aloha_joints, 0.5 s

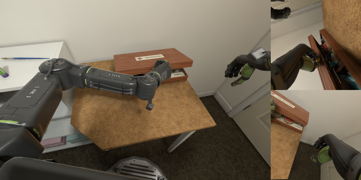R joints 102 75 -92 117 -106 68 -140, 472 -318 175, 1 0 -100, 100 9 1, 30, tips 15 24 125, 21 69 125, 4 69 125, -12 70 122, -28 71 109. L joints 77 20 -94 112 3 -73 12, 542 -27 125, 87 31 -39, -34 94 0, 4, tips 15 -36 124, 22 -60 127, 5 -49 125, -13 -48 122, -27 -50 109. Torso joints 331. Base. Head 9 52. Camera 97 9 513, 61 9 -79, 15 -99 0
[1.338, 0.340, -1.643, 1.948, 0.049, -1.283, 0.217, 0.04, 0.015, -0.036, 0.124, 0.022, -0.060, 0.127, 0.005, -0.049, 0.125, -0.013, -0.048, 0.122, -0.027, -0.050, 0.109, 1.785, 1.311, -1.599, 2.041, -1.848, 1.188, -2.438, 0.31, 0.015, 0.024, 0.125, 0.021, 0.069, 0.125, 0.004, 0.069, 0.125, -0.012, 0.070, 0.122, -0.028, 0.071, 0.109, 0.331, 0.000, 0.000, 0.000, 0.151, 0.901]

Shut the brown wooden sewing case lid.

[1.322, 0.339, -1.652, 1.946, 0.022, -1.284, 0.227, 0.00, 0.020, -0.052, 0.119, 0.020, -0.044, 0.121, 0.004, -0.051, 0.126, -0.013, -0.048, 0.122, -0.027, -0.050, 0.109, 1.786, 1.310, -1.599, 2.041, -1.848, 1.189, -2.437, 0.31, 0.015, 0.024, 0.125, 0.021, 0.069, 0.125, 0.004, 0.069, 0.125, -0.012, 0.070, 0.122, -0.028, 0.072, 0.109, 0.331, 0.000, 0.000, 0.000, 0.151, 0.901]
